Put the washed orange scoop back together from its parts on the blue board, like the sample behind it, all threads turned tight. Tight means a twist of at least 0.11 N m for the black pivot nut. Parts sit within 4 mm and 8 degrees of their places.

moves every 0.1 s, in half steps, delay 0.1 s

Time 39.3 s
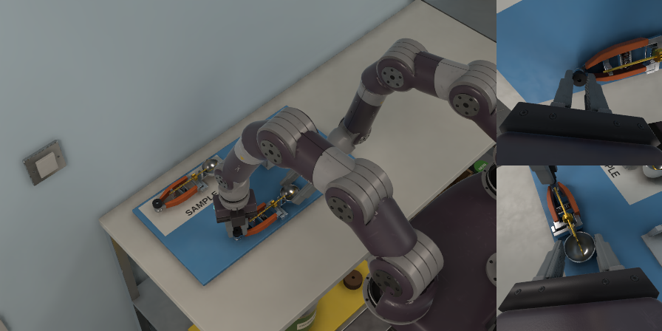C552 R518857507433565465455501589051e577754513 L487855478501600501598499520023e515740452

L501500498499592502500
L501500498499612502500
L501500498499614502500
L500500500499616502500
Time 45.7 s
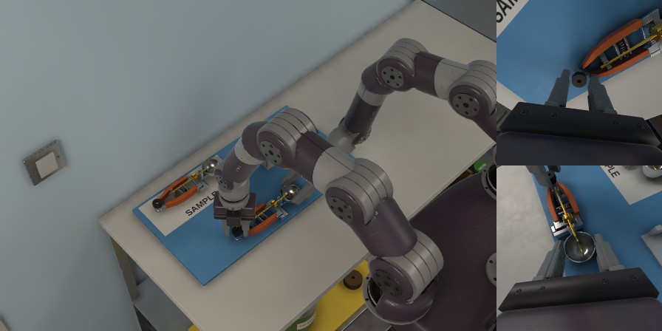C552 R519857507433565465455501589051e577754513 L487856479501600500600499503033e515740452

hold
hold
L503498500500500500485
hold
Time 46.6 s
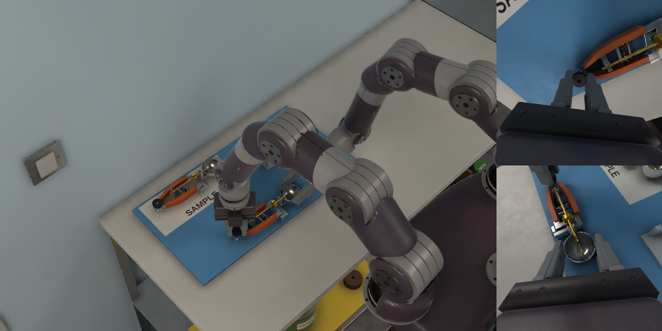C552 R519857508433565465455501589051e577754513 L487856479501600500600499492023e515740452

L503498500499610502500
L503498500499612502500
L501498498500612500500
L501498498500610500500
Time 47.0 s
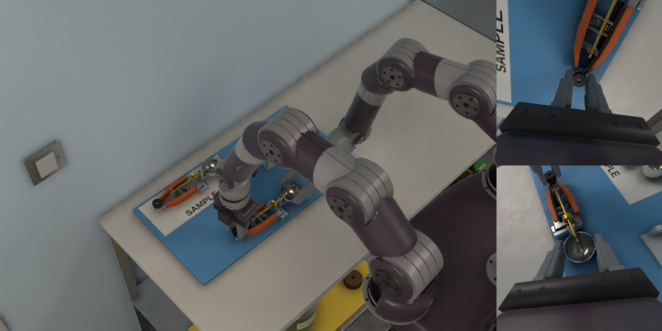C552 R519857508433565466455501589051e577754513 L487856479500600500572500430023e515740452

L501498498499612502500
L501498498499612502500
L501498498499612502500
L501498498497610500500
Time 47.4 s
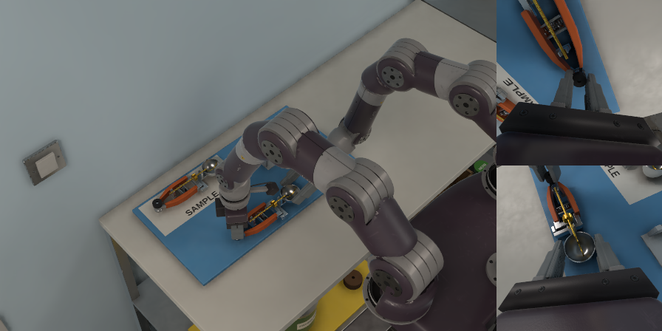C552 R519857508433565466455501589051e577754513 L487856479500600500489500401023e515740452

L501498498497610500500
L501498498499612502500
L503498500499612502500
L503498500498612503500
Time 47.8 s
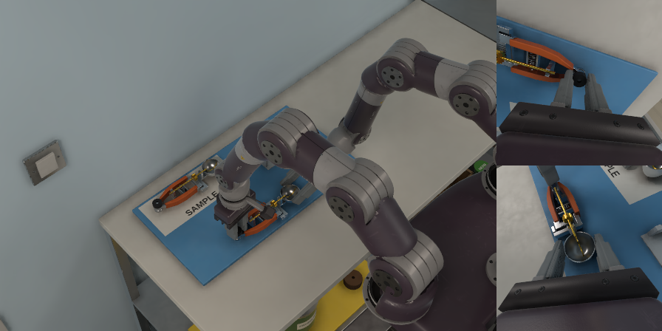C552 R519857508433565466455501589051e577754513 L487856479500600500421500439023e515740452

L503498500498610503500
L503498500499612502500
L503498500499612502500
L503498500499612502500
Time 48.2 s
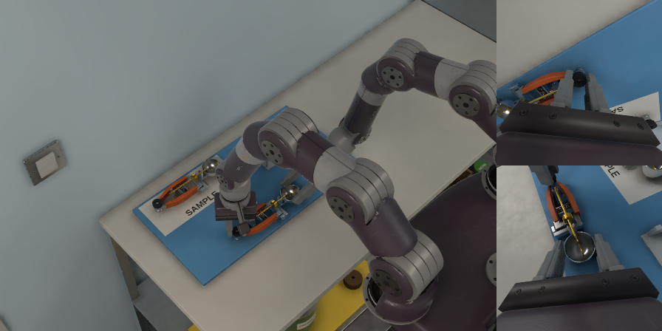C552 R519857508433565466455501589051e577754513 L487856479500600500401500515023e516740452

L503498500499610502500
L503498500499610502500
L503498500500610503500
L503498500500612503500
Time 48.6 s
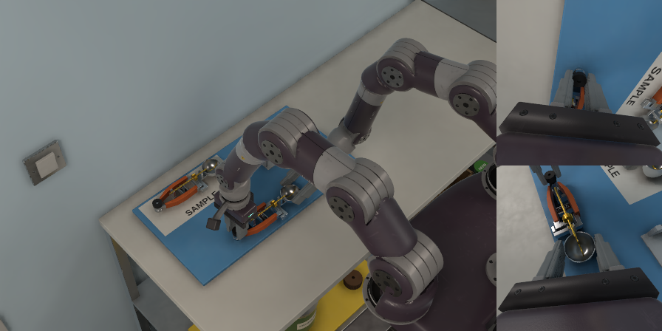C552 R519857508433565466455501589051e577754513 L487856479500600500442500582023e516740452

L503498500499612502500
L503498500500612500500
L503498500500612500500
L503498500499588502500
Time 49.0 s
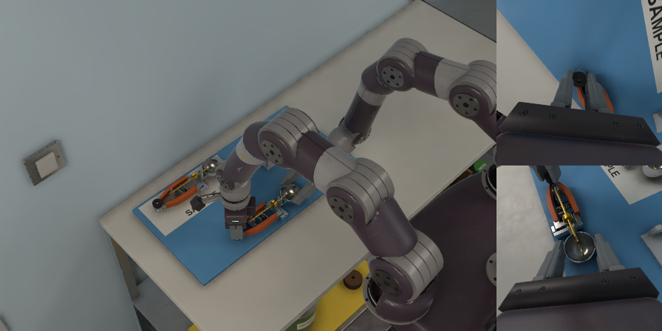C552 R519857508433565465455501589051e577754513 L487856479500600501509499600023e515740452

L503498500499544502500
hold
hold
L503498500500498500510
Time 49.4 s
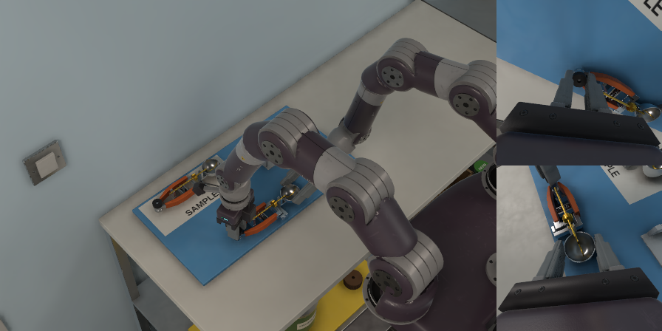C552 R519857508433565466455501589051e577754513 L487856479500600501547499588023e516740452

hold
hold
L501498498500500500500
L501498498500492500500
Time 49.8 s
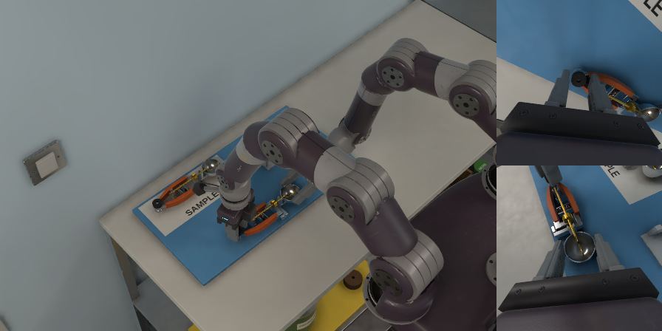C552 R519857508433565466455501589051e577754513 L488856479500600501547499588033e516740452

L501498498500456500500
L501498498500416500500
L501498498501394498500
L501498498503388500500
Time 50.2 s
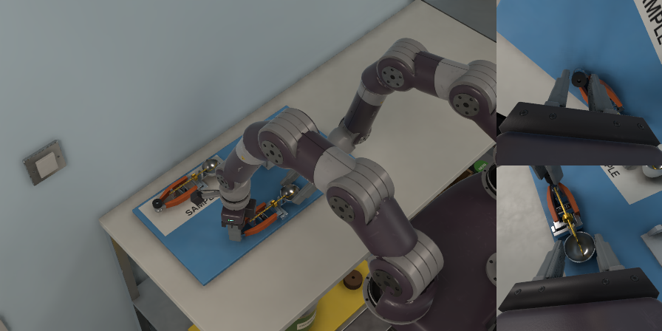C552 R519857508433565466455501589051e577754513 L487856479500600501499499600033e515740452

L501498498502388501500
L503498500500388500500
L503498500501390498500
L501498498501390498500
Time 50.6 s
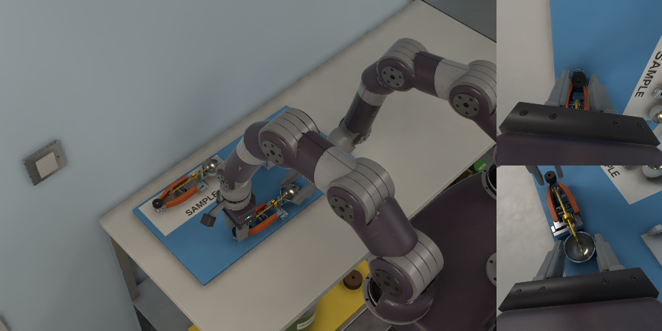C552 R519857508433565466455501589051e577754513 L487856479499600500427499568033e516740452

L501498498501388498500
L501498498500388500500
L501498498500390500500
L503498500502390501500
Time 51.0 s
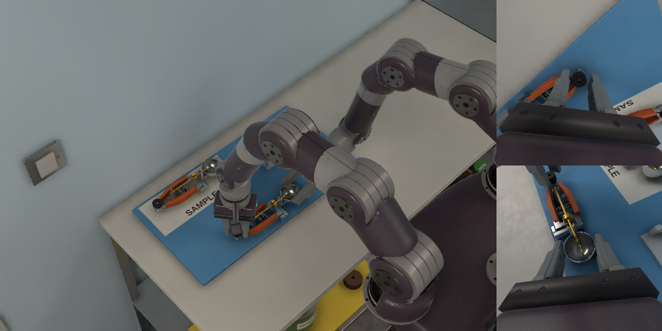C552 R519857508433565466455501589051e577754513 L487856479499600500400499504033e516741452

L503498500503388500500
L503498500503388500500
L501498498501388498500
L501498498501390498500
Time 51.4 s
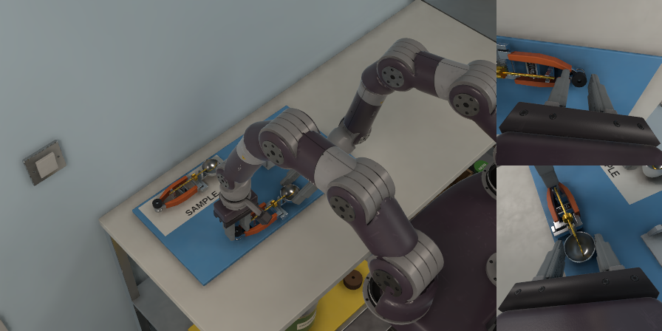C552 R519857508433565466455501589051e577754513 L487856479500600500435499424033e516741452

L501498498501388498500
L501498498500388500500
L503498500500390500500
L503498500502390501500
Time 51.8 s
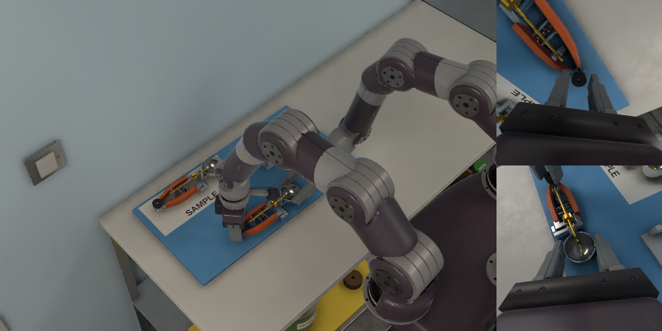C552 R519857508433565466455501589051e577754513 L487856479500600499500499400033e516741452

L503498500503388500500
L501498498503388500500
L501498498501388498500
L502498497500390500500
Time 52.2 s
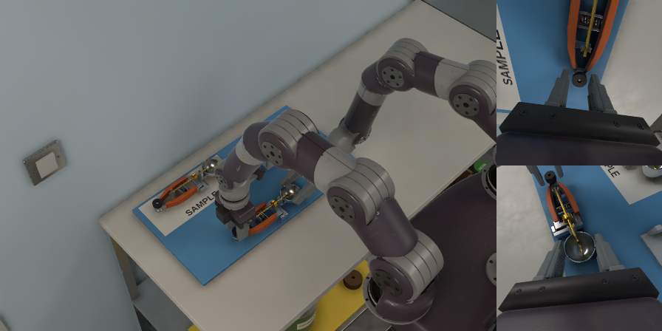C552 R519857508433565466455501589051e577754513 L487856479500600500572500431033e516741451

L503498500502390501500
L503498500502396501500
L503498500501434498500
L501498498500474500500
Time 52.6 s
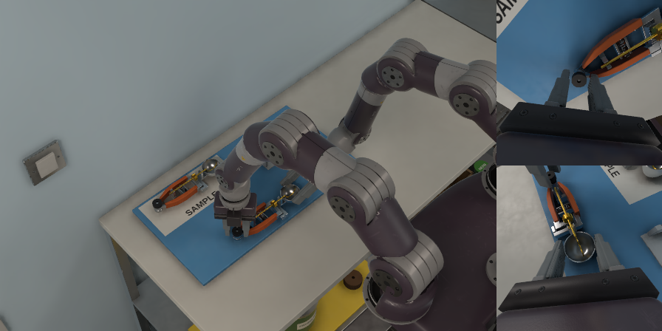C552 R519857508433565466455501589051e577754513 L488856479500600500600500499033e516741451

hold
hold
L503498500500502500485
hold
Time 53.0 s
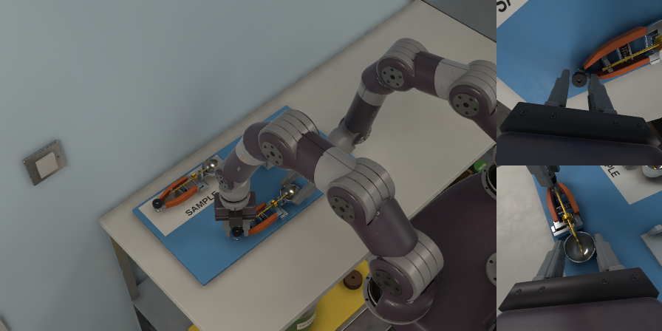C552 R519857508433565466455501589051e577754513 L487856479500600500600500504031e516741451

hold
hold
L501498498500506500494
L501498498500544500500
L501498498500586500500
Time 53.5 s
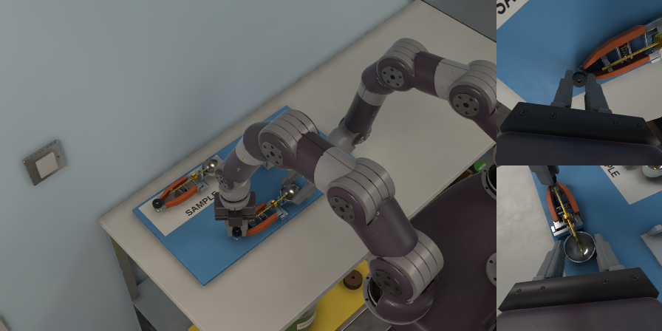C552 R519857508433565466455501589051e577754513 L487856479500600500600500491023e516741451

L501498498500608500500
L501498498499610502500
L501498498499610502500
L501498498499612502500
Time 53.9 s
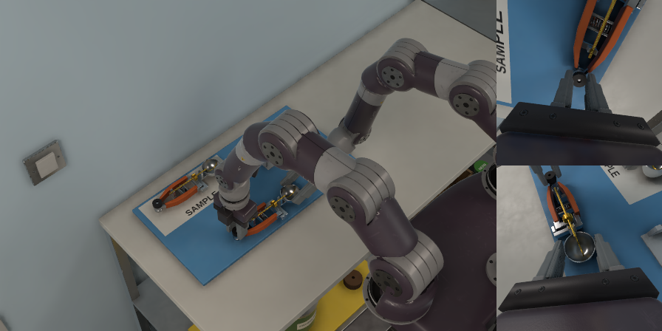C552 R519857508433565466455501589051e577754513 L487856479500600500564500423023e516741451

L501498498499612502500
L501498498499610502500
L501498498499612502500
L501498498497612500500
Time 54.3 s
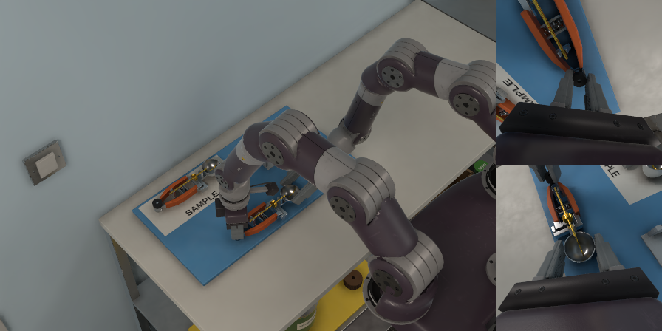C552 R519857508433565466455501589051e577754513 L487856479500600500488500401023e516741451

L501498498497612500500
L501498498499610502500
L501498498498612503500
L501498498498612503500
